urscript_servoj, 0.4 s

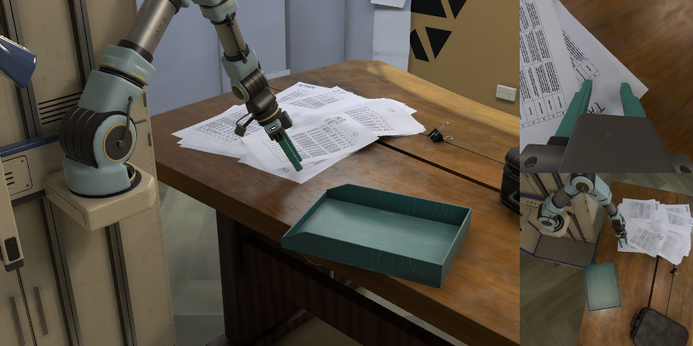R joints -12 38 -2 120 -80 21 128, 691 -127 779, 36 -31 -88, -66 -75 0, 38. Torso joints 595. Camera -365 -1265 1520, 57 69 -44, 76 -65 -4
servoj([-0.2010, 0.6639, -0.0304, 2.0881, -1.4007, 0.3668, 2.2308])
rq_move(134)
set_torso([0.595])

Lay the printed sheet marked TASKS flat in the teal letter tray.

servoj([-0.1478, 0.6858, 0.0278, 2.0766, -1.4599, 0.3961, 2.2718])
set_torso([0.594])
